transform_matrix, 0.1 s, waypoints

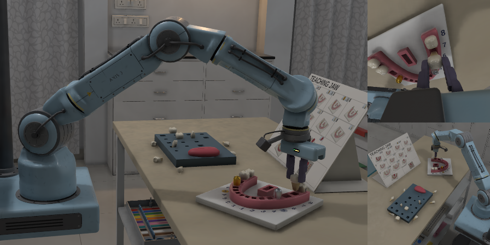R 632 -262 88, 1 0 -100, 41 -91 0, 24. Base. Camera 41 -1372 494, 26 94 -23, 96 -26 3
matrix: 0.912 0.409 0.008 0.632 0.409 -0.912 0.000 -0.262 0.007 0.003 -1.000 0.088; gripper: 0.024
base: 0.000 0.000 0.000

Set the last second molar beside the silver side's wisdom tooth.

matrix: 0.912 0.409 0.008 0.631 0.409 -0.912 0.000 -0.263 0.007 0.003 -1.000 0.082; gripper: 0.020
